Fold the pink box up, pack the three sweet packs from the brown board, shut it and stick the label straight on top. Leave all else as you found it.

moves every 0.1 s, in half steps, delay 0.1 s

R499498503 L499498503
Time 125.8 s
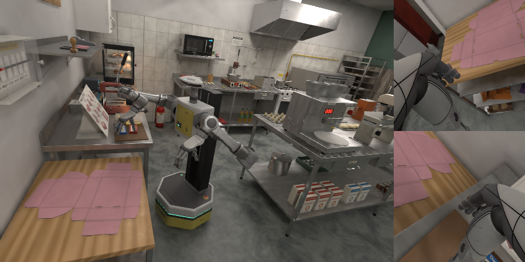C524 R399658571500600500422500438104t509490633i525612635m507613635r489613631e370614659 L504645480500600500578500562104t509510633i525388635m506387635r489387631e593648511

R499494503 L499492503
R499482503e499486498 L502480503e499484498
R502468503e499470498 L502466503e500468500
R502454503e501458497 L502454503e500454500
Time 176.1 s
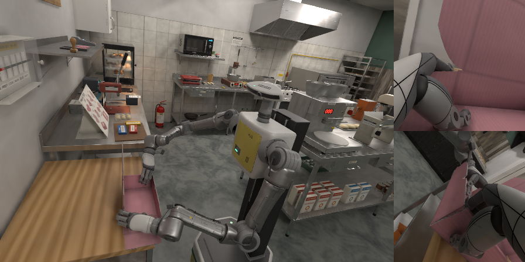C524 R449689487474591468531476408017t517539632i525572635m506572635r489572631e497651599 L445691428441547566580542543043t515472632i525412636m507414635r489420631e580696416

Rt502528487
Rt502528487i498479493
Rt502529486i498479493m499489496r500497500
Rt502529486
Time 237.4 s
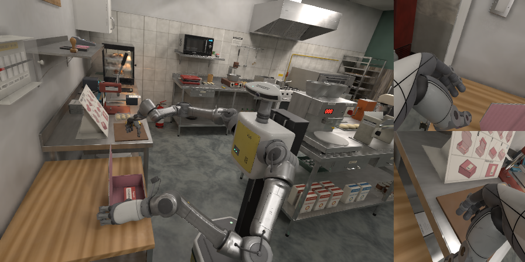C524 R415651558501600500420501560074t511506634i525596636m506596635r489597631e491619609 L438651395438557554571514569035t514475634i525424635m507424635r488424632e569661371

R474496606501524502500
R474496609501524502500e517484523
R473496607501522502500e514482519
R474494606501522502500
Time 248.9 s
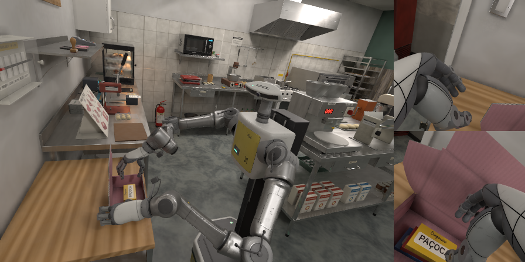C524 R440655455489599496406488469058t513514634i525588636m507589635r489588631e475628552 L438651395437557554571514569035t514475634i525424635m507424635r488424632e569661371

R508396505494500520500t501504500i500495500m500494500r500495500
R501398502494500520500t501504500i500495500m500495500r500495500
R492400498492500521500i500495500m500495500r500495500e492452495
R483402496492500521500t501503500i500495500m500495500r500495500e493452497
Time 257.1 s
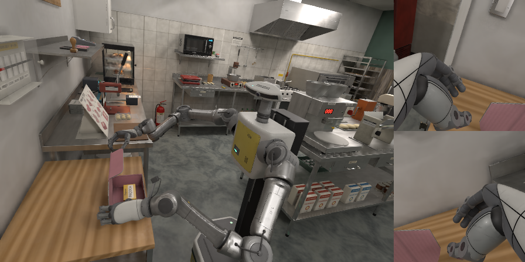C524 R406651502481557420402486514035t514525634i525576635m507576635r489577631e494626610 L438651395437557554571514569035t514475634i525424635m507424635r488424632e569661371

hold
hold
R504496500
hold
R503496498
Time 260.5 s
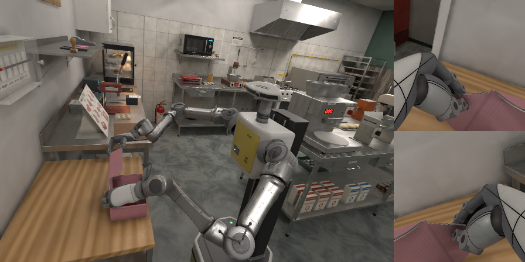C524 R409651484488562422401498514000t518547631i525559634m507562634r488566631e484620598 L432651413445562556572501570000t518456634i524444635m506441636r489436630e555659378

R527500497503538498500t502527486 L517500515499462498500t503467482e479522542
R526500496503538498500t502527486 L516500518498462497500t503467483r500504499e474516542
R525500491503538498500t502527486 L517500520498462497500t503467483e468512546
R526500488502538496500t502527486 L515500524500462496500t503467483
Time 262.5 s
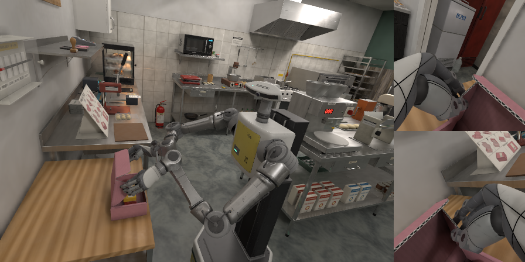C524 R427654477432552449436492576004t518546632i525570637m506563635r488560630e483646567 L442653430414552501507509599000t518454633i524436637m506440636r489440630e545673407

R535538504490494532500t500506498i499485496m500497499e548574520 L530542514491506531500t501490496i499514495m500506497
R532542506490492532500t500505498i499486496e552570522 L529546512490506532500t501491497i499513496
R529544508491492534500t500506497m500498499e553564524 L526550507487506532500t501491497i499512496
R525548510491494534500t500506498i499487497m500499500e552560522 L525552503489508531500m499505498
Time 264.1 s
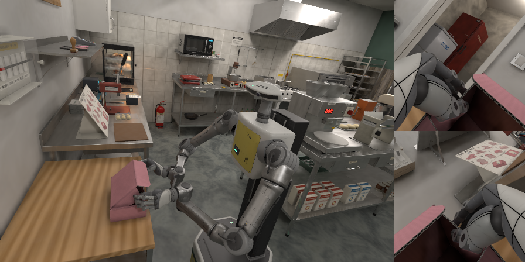C524 R438669482420508441442473576000t518547631i524565636m506561634r488557630e506676575 L454669432400508500502528596005t517458634i526433638m507440636r489438631e566684400

Rt502528484 L528510506494504499500t499504500i499500499m500497499r500496500
Rt502528485i496479492 L561520514491512496500i499503498m500498499r500499500e544502468
Rt502528484r500498499 L566514511491518489500t499504500i499503498m500496499r500497500e552494451
Rt502528484i495480492 L548496498494520480500t500501500i499504498m500499500r500499500e541482446
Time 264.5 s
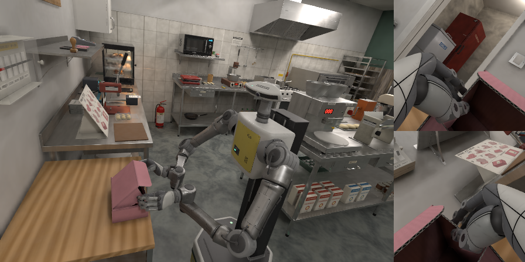C524 R438669482420508441441473576000t518547631i527565636m506560634r488555630e506676575 L460671433401509503506531595009t517460634i525432637m507438636r489435631e571685397

Rt502527485i496479492 L528480487496520472500t499503500i499500498m500496500r500495500e529472444
Rt502527485 L517470482499520468500t500502500i499501499m500499500r500498500e516464443
Rt502527485 L513466480500520467500t499505500i500496500m500496500r500495500e508458441
Rt502527485 L512466478500520467500t500502500i501499501m500499500r500498500e500450441
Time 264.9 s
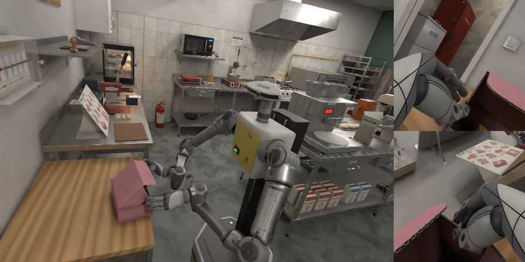C524 R438669481420508441441473576000t518548631i526565637m506560634r488554629e506676575 L467669432406528517526530592012t516463634i524435634m507435636r489432631e578679385

Rt502527485 L511466479500520467500t499505500i501496501m500496500r500496500e496442441
Rt501527485 L511466479500518467500t500501500i500499500m500499500r500499500e493436443
Rt501527485 L509466480499520465500t499504500i500496500m500496500r500496500e487428445
Rt501527485 L505466485499520465500t500501500i500499500m500499500r500499500e481424448
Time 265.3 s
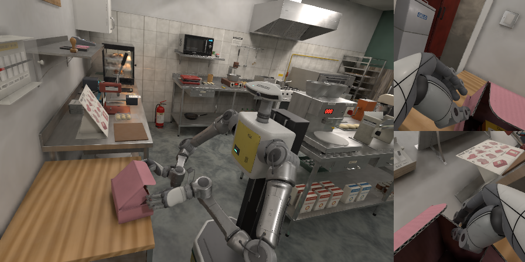C524 R438669481420508441441472576000t518548631i526565637m506560634r488554629e506676575 L470663428419550530545521587020t516468634i525431635m507432636r489428631e578668372

Rt501527485 L501466490497522473500t499504500i500496500m500496500r500496500e485426453
Rt501527485 L494466494495526484500t500501500i500499500m500499500r500499500e495430458
Rt501527485 L487468499492530495500t499504500i500496500m500496500r500496500
Rt501527485 L482468504492532505500t500501500i500499500m500499500r500499500
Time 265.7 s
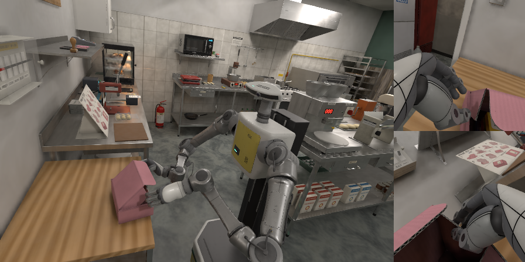C524 R438669481420508441441472576000t518548631i526565637m506560634r488554629e506676575 L471657426436565542562512577026t515470634i525428635m507429636r488425631e576652362

Rt501527485 L475468509490536511500t499504500i500497500m500496500r500496500
Rt501527486m500489495 L470468512491536513500t500501500i500499500m500499500r500499500
Rt501527486i496480492 L468468513492536514500t499504500i500496500m500496500r500497500
Rt501527485 L469470515492536514500t500501500i500499500m500499500r501500500e491460486
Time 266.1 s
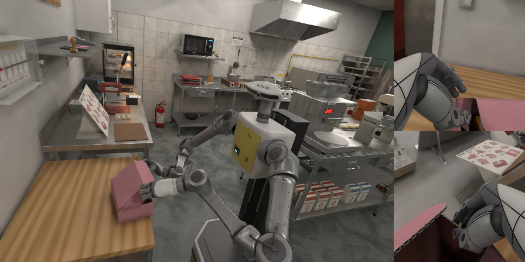C524 R438669481420508441441472576000t518548631i526565637m506560634r488554629e506676575 L466651428445565552579520558032t515473634i525426635m507425636r488422631e576644357

Rt501527485m499489494 L470472519491534513500t499504500i500497500m500497500r500497500
Rt500524488i498481493m499490495 L469478526493532511500t499506500i500494500m500494500r500494500
R499500506t500511495i499492497m500495498 L465492553496522509500t499508500i500492500m500492500r500491500
R495498510500498500500t500499500i499500500m501500500 L461508581498510504500r500495500
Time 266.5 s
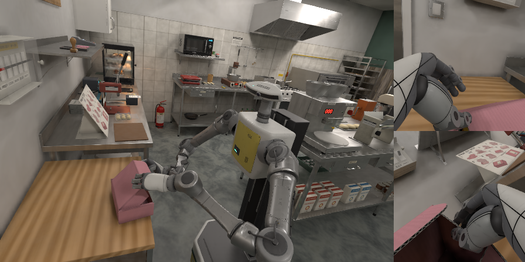C524 R438669481420508441441472576000t518548631i525565637m506560634r488554629e506676575 L459645432454564562588531535040t514477634i525421635m507422636r489418631e573636355

R492498514500496500500i499501500m500501500r500501500e505500516 L466526573r500499500
R493500516500496500500e509502518 L477542543
R496500517500496500500m500501500e509502518 L492536514r500501500
R498496515501496502500t500501499i500501500m500501500r500502500e508502516 L499518503r500501500
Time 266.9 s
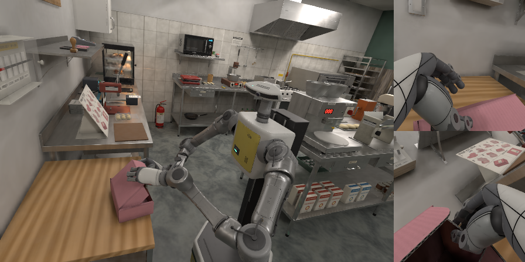C524 R437669483421508439440472575002t518545632i525566637m507561635r488554629e507676578 L452650445456564563590532531051t513482634i525416635m507416636r489414631e562643363

R518506522504494502500t500498499i500505500m500505500r500505500e526512531 L500506500
R550518530509488504500t499496500i500501499m500502500r500506501e554526549
R553518535513484499500t499494500i500502499m500504500r500508501e559522560
R531506530515482490500t499494502i500499500r500507502e543506558
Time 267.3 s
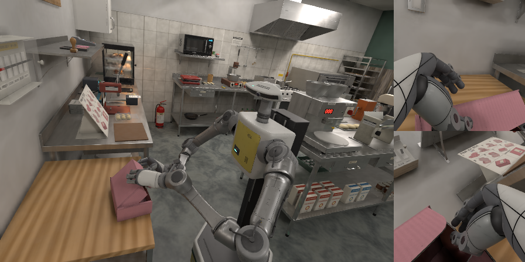C524 R441671488424510435436469570008t517543632i525569636m507564635r488559629e513679585 L452652446456564563590532531051t513483634i525416635m507416636r489415631e562645364

R508496524515482483500t499492502i500503500m500506501r500508501e525494548
R496492519518482479500t499495502i500500499m500503501r500505501e512486542
R490490518520482476500t499494501i500503500m500505501r500506501e495472541
R488488519520482476500t500498500i500499500m500501500r500501501e474454542
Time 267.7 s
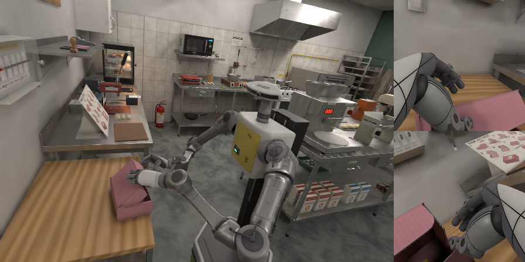C524 R444672493437529428422470555020t516533634i525569635m507569635r488569631e519676598 L452652446455564563590532531052t513484634i525416635m507416636r489415631e562645364

R488486519520482476500t499496500i500503500m500503500r500503500e464440544
R487486517519482474500t500499500i500500499m499500500r500500499e457430541
R486486516519482474500t499497500i500504500m500503500r500504500e455422538
R486488516522482475500t500499500i500501500m500501500r500501500e453416534
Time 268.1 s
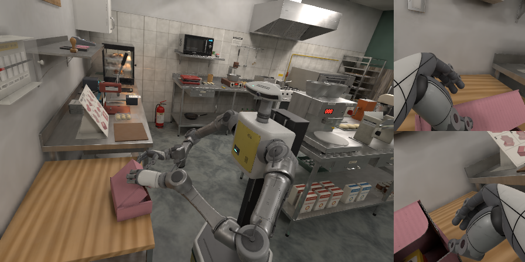C524 R442671496452547426412478542025t515530634i525571635m507572636r488571631e514666605 L452652446455564563590532531052t513484634i525416635m507416636r489415631e562645364

R486488516522482475500t499496500i500504500m500504500r500504500e454412529
R485490514521482473500t500499500i500501500m500501500r500501500e457410522 Lt500499500
R485490510519482474500t499496500i500504500m500503500r500504500e457410510
R486492504520482476500t500499500i500501500m500501500r500501500e458412505
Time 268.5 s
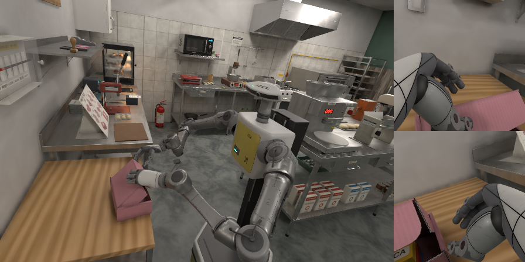C524 R440670499473565429404490527031t515527634i525574635m506575636r488575631e505648612 L452652446455564563590532531052t513484634i525416635m507416636r489415631e562645364

R481496496519478481500t499496500i500504500m500504500r500504500
R474498485516470488500t500499500i500501500m500501500r500501500
R472502475514466491500t499497500i500503500m500504500r500503500
R472506466512466493500t500499500i500501500m500501500r501500500
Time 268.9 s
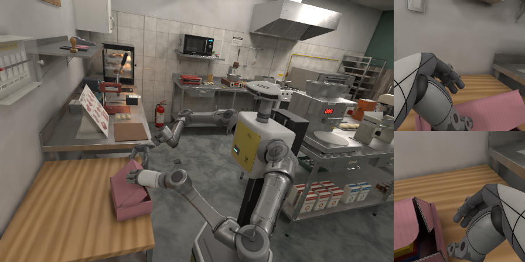C524 R435670498498577436400502506037t514524634i525577635m507578636r488578631e495630610 L452652446455564563589532531052t513483634i525416635m507416636r489415631e563645364

R472508459510466494500t499496500i500504500m500504500r500504500
R472508459511466495500t499494500i500506500m500506500r500506500
R480504472508476497500t499491500i500509500m500509500r500510500
R493500488t498491500i500509500m500509500r500509500
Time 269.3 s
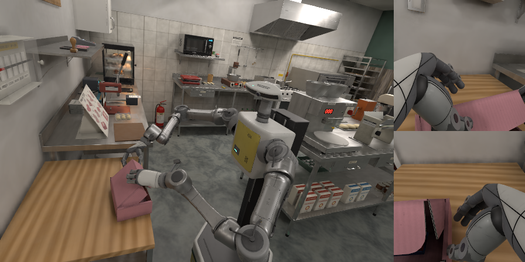C524 R431672491515581443402507484045t514521634i525582635m507582636r489582631e489624604 L452652446455564563590532531052t513483634i525416635m507416636r489415631e562645364

Lt500498500
R503498501r500503500
R503498501500500500500
R502500499
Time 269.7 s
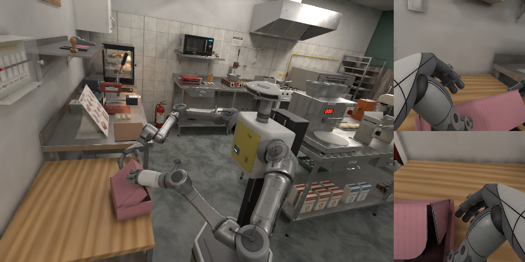C524 R430672489518582445402508480062t512512634i525590635m507591636r489590631e487622602 L452652446455564563590532531051t513483634i525416635m507416636r489415631e563645364

R501506490500490500500
R500512477500478500500
R498516478500478500500e483488473 L508506505498494508500
R500520488e489496483 L518516510493484519500
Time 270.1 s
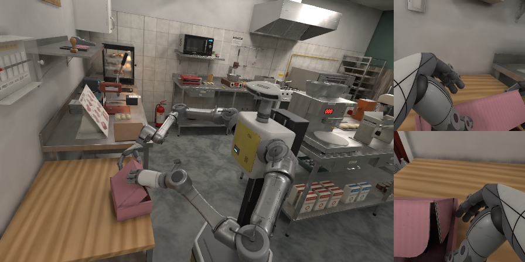C524 R430674487522582447404508472063t512512634i525590635m507591636r489591631e486621599 L452652446455564563589532531051t513483634i525416635m507416636r489415631e563645364

R503514498 L520528513490482525500
R504514502t500501500 L514538510490486525500e529592550
L503548505490492525500t500501500e536584550
L501554502489496528500e544586555
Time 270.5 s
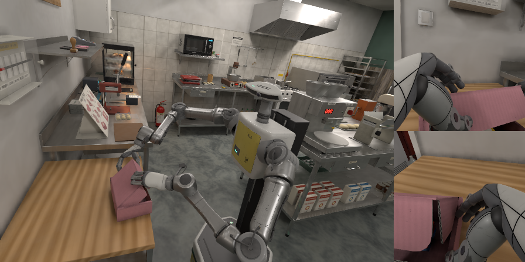C524 R430675486525581448406509468063t512512634i525591635m507591636r489591631e484619598 L455657447440560553580547537050t513482634i525416635m507416636r489415631e568661372

R503512498 L505556504e539568547
L510552505500500500500e526538526
L508536505503500493500e512516511
Lr499504500
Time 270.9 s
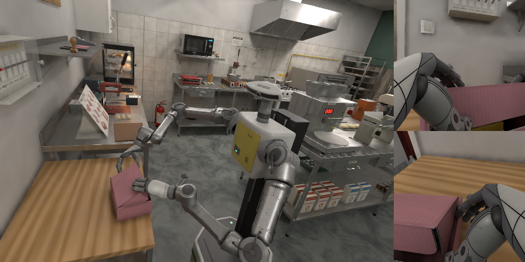C524 R429675486525581448406508468063t512511634i525590635m507591636r489591631e484619598 L455667448433555549574557536053t513484634i525416635m507415636r489412631e575674380

L500506500
Lt501496499r498505500
L500504500t500498499i500501500m499501499r499502500
L500508500505500492500t500499500i500504500m500504500r499501500
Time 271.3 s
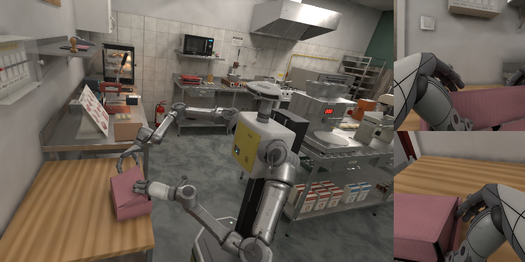C524 R429675486525581448406509468063t512511634i525590635m507591636r489591631e484619598 L456669448433556550574556537054t513486634i525416635m507415636r489412631e576675380

L502514499508498486500t501488499i499506499m500504499
L502512499508498486500t502472496i499513498m500507499r499504500
Ri499501501 L501508497505500492500t504460490i499518496m499510497r499506500
Lt502469492i499513497m499510497r499508499
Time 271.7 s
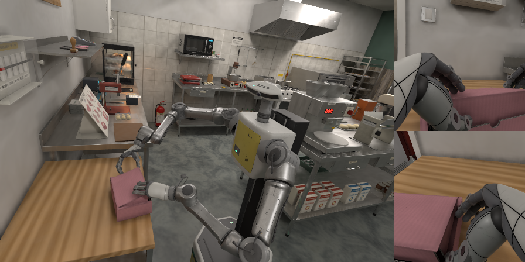C524 R429675486525581448406508468063t512511634i525590635m507591636r489591631e484619598 L456671449437558551578549539038t514477633i524426634m507417635r489410631e575673379

Lt500481495i499508498m499513497r499504500
Ri499502500 Lt498493499i500500501m499512499r499503500
Lt497497500i500497502m500509499
L500498500507500489500t499498499i500498500m500504499r500501500
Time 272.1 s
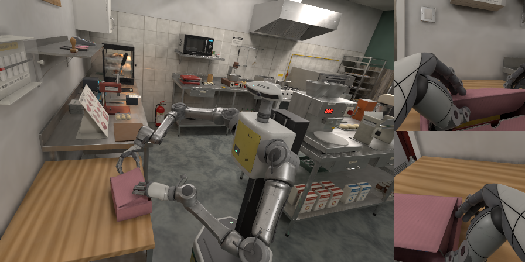C524 R429675486525581447406508468063t512511634i525590636m507591636r489591631e485619598 L456671448437558551578550539027t515469633i524433633m507419636r489412631e575673379

L500490500514500477500t501495499i500503499m500501499
Ri500502499 L500484500516500469500t501494498i500503498m500500499r500501500
L500482500516500466500t501494498i500501499m500500499r500502500e458430463
L500482500515500464500i500498500r499502500
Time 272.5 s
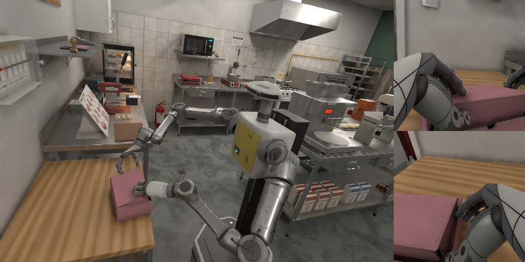C524 R429675486525581448406508468064t512511634i524591635m507591636r489591631e484619598 L457669448447563557584533542032t515474633i524434632m507417635r490407631e571666374

Ri501500500 L502482499516500466500t501494499i500497501m499500500
L503486501512500474500t500498499i500495501m499495500r499501500
Rt500501500i500499501 Lt499508501i500487502m500492501r499498500
Lt498513501i501486502m500493500r498498500
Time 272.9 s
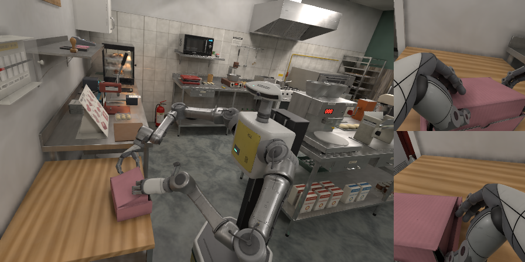C524 R429675486526581448406509468064t512511634i525591635m507591636r489591631e484619598 L457666449460566563589511545033t515471632i524429633m507415635r490404631e564654369

Li501488501m500497500r498498500
Rt500502500 Lt499506501i501494501m500501500
R502500503501500502500i500499500m500499500 L502508499m500502500r498499501
R497478514503498505500 L506522501i500498500m500503500
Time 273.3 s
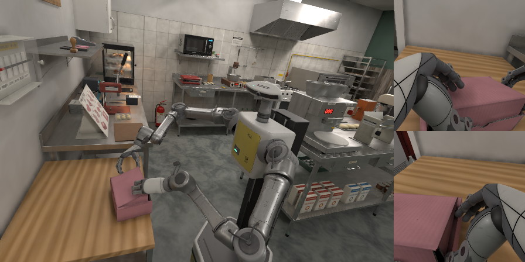C524 R429675486525581448406508468064t512511634i525591636m507591636r489591631e485619598 L457666449460567563589511544055t513484634i525415635m507411635r489401631e563653368

R495458522507498512500t500503501i500497500m500497500r500497500 L508530502t500501500i500499500r498501501
R503448527514498519500t500506500 L509528504
R507450526520496525500t501515498i499493499m500495499r500496500 L507526503502500499500r498502500
R506454525524496527500t500501500i500498500m500497500r500498500 L504524502
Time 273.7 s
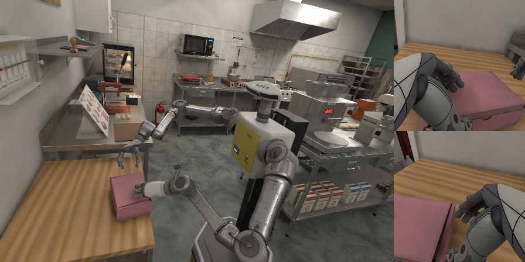C524 R428668491517588455406501467056t513516634i525588636m507588636r489588631e486615601 L458671449460567563589511545056t513485634i525413635m507413635r489400632e565656370

R508456524524496527500t500499500i500496500m500496500r500496500 L503518501r498504500e502506503
R508456524523496526500t499500500m500499500 L503510501
R508456524523494526500t500501500i500499500m500499500r500499500 L503506501r498505500
R506456525523494526500t500502500i500497500m500497500r500497500
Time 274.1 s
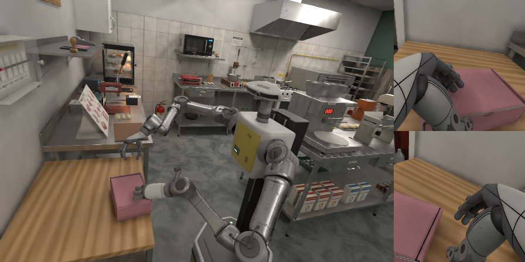C524 R429659497499596471408488463048t514520634i525584636m507584635r489584631e487608604 L459673449460567563589512544056t513485634i525413635m507413635r489400631e566658370

R508458524524496527500t500508499i500494499m500496499r500495500 Lr498506501
R508458524523496528500t500500501i500499500m500499500r500499500
R507468519517496520500t500501500i500498500m500497500r500498500 Lr497507501
R504484510508498509500t500508499i500494500m500497500r500498500
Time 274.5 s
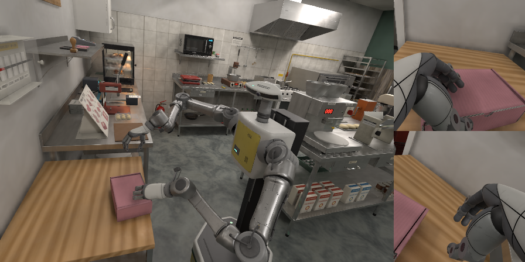C524 R429650503480597487413476457042t514523634i525580635m507581635r489582631e488603606 L459673449460567563589512544056t513485634i525413635m507413635r489400631e566658370

Rt500501500i500499500m500499500r500499500
Ri500501500m500499500r500499500 Lr497508501
R502498499i500502500 Lr497508501
R499486517e508480509 L504482500r497508501
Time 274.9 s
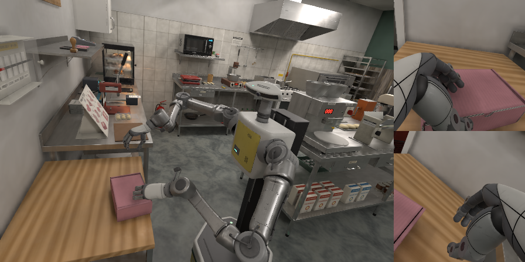C524 R429649504478597489413476456038t514524634i525579635m506579635r489580631e489602607 L458673449460567563589512544056t513485634i525413635m507413635r489400631e566658370

R491466550500504500500t500499500e525464532 L505438497r497509500
R487450574500506500500r500499500 L505416490496506498500r501501500
R487444581500508500500 L509434480486518497500t500494500i500503500m500502500r502500499
R487446581502508499500 L513460468479526497500t500499500i500501500m500501500r502502500
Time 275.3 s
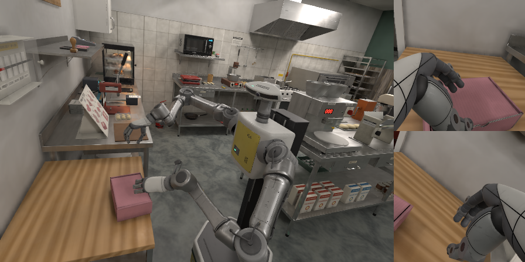C524 R427641515478597489412475459039t514523634i525578635m506578635r489579631e494596613 L459662448463569563590511541055t513485634i525414635m507413635r487407632e564650366

R486446580502506499500 L514468458476530496500t500497500i500503500m500504500r501505500
R486446580500506500500t500502500r500499500 L515470455476530496500t500498500m500501500r500507500
R486446580500508500500t500506499i500497500m500499500 L516470457475530497500t501487498i499507499m500503499r500509500e508384467
R486446580500508500500t500501500i500499500m500500501 L517472459475530497500t500501500i500501500m500501500r500501500e507384474
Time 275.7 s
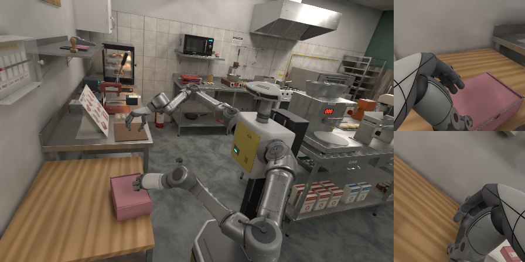C524 R423630533478597491410476464038t514524634i525578635m506578635r489578631e504588622 L462656439477580556597514519048t513481634i525417635m507416635r489414631e565629357

R486446582500508500500m500499500 L516472457475530494500t500500501i500503500m500505500r500501500e508394483
R486446582500506500500t500499500i500499500r500499500 L516472457475530494500t500500501i500504501r500503500e505402490
R486444580501506502500t500499500i500499500 L515470460475530497500m500505500r500505500e505406497
R491460560502506499500m500499500 L516474462476530496500t501495500i500505500m500505500r500505500
